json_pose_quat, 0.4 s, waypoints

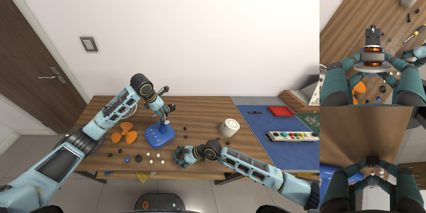R 336 -98 36, 10 60 -80, -98 17 1, 21, tips 19 -19 129, 19 19 130, -19 4 125, -19 -5 125. L 508 -10 244, 22 -34 -92, -84 -54 0, 46, tips 19 31 130, 19 -31 131, -19 -17 128, -19 16 128. Base. Head 0 47. Camera 135 -2 680, 68 0 -73, 0 -100 0
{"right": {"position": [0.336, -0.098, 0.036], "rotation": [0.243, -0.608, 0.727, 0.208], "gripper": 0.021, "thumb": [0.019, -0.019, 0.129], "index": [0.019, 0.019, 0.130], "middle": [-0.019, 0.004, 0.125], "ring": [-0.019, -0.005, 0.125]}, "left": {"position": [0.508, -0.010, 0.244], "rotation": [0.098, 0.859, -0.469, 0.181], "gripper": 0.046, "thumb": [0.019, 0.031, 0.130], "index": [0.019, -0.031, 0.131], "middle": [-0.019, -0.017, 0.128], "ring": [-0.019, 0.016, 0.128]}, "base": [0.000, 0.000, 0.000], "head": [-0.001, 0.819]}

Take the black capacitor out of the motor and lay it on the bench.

{"right": {"position": [0.335, -0.098, 0.029], "rotation": [0.242, -0.608, 0.727, 0.205], "gripper": 0.007, "thumb": [0.019, 0.017, 0.108], "index": [0.019, -0.031, 0.087], "middle": [-0.019, -0.030, 0.095], "ring": [-0.019, 0.030, 0.095]}, "left": {"position": [0.510, -0.007, 0.251], "rotation": [0.060, 0.932, -0.295, 0.201], "gripper": 0.031, "thumb": [0.019, 0.007, 0.123], "index": [0.019, 0.006, 0.116], "middle": [-0.019, 0.001, 0.120], "ring": [-0.019, -0.001, 0.120]}}
